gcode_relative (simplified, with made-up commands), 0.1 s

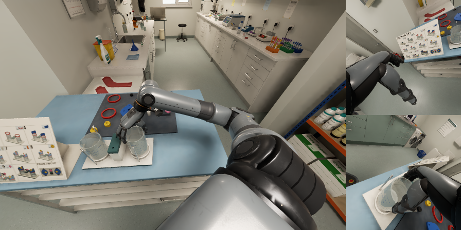R 483 -122 163, 0 0 -100, 16 99 0, 82, tips 18 -1 124, 28 97 125, 6 98 125, -14 43 56. L 370 481 398, 0 0 -100, -100 0 0, 96, tips 17 13 122, 29 -106 123, 6 -107 125, -18 -107 121. Base. Head -38 45. Camera 114 -50 624, 56 -44 -71, -62 -79 0

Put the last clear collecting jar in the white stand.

T1 G91 G1 X0.2 Y-0.7 Z-2.9 A0.0 B0.0 C0.0 S66.9
